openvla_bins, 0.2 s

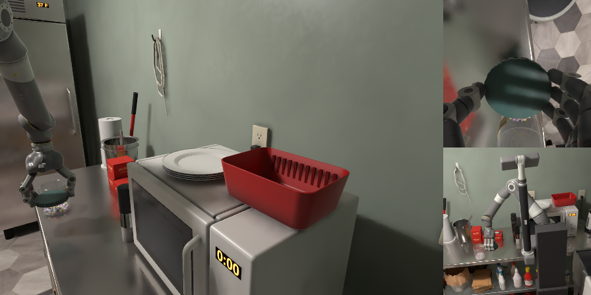R -626 174 982, -2 96 29, -91 11 -40, 100, tips 0 -62 176, 30 54 178, 0 62 178, -30 54 178. Camera 1502, 1 -96 -29

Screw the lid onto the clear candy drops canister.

116 101 141 129 95 118 144 128 128 128 128 128 128 128 128 128 128 128 128
